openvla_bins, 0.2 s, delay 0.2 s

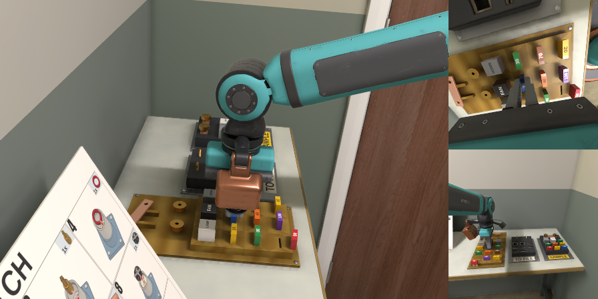R 18 106 829, -7 89 46, 100 9 -1, 8. Camera 521, 7 -88 -46

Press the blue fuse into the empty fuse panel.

129 117 123 128 128 128 0
